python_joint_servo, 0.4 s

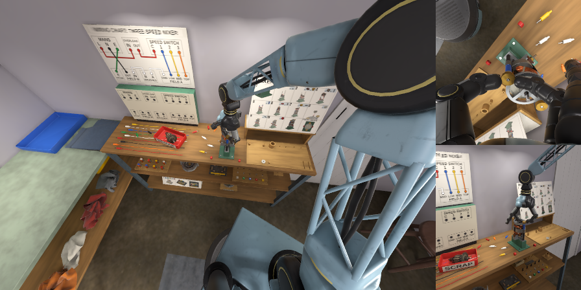R joints -34 24 19 109 -10 49 -6, 466 459 188, -1 0 -100, 44 90 -1, 20, tips 0 -23 158, 30 105 172, 0 20 160, -30 105 171. Torso joints 530. Camera 14 242 806, 50 31 -81, 53 -85 0
arm.servo_j([-0.586, 0.426, 0.335, 1.898, -0.183, 0.850, -0.101])
arm.gripper.move(0.020)
arm.move_thumb(0.000, -0.023, 0.158)
arm.move_index(0.030, 0.105, 0.172)
arm.move_middle(0.000, 0.020, 0.160)
arm.move_ring(-0.030, 0.105, 0.171)
torso.move(0.530)

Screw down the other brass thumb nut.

arm.servo_j([-0.474, 0.448, 0.482, 1.903, -0.275, 0.860, -0.659])
arm.gripper.move(0.025)
arm.move_thumb(0.000, -0.027, 0.158)
arm.move_index(0.030, 0.100, 0.174)
arm.move_middle(0.000, 0.023, 0.159)
arm.move_ring(-0.030, 0.102, 0.173)
